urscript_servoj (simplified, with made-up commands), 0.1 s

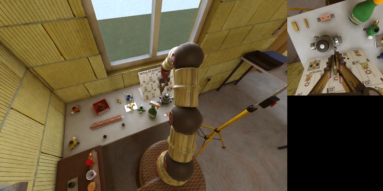R joints 24 35 5 96 0 42 -11, 605 -257 163, 2 -1 -100, 22 98 -1, 4. Torso joints 260. Base. Camera 49 160 945, 57 -23 -79, -38 -93 0
servoj([0.4215, 0.6141, 0.0949, 1.6782, -0.0031, 0.7308, -0.1997])
rq_move(248)
set_torso([0.260])
set_base([0.000, 0.000, 0.0000])

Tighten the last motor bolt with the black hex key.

servoj([0.4221, 0.6175, 0.0961, 1.6755, -0.0033, 0.7304, -0.1653])
rq_move(255)
set_base([0.000, 0.000, 0.0005])
